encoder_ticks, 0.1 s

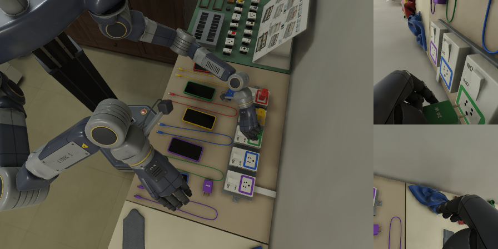R joints 7 97 -63 69 54 -98 53, 593 1 379, 0 0 -100, 100 0 0, 96, tips 15 -12 123, 21 106 124, 4 106 125, -13 107 122, -28 104 102. L joints 60 51 -66 64 80 -40 -103, 660 383 91, 68 30 -67, -42 91 -1, 21, tips 17 -23 124, 15 -71 125, 6 -46 63, -10 -43 56, -22 -42 51. Torso joints 579. Base. Camera 679 1 920, -28 22 -93, 69 72 -4
2123,3156,1328,2833,2668,938,2653,96,15,-12,123,21,106,124,4,106,125,-13,107,122,-28,104,102,2731,2626,1300,2780,2954,1588,872,21,17,-23,124,15,-71,125,6,-46,63,-10,-43,56,-22,-42,51,579,0,0,2048

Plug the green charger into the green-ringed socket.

2123,3156,1328,2833,2668,938,2653,96,15,-12,123,21,106,124,4,106,125,-13,107,122,-28,104,102,2729,2626,1302,2776,2956,1588,869,6,17,-34,122,16,-60,123,6,-46,63,-10,-43,56,-21,-42,51,579,0,0,2048
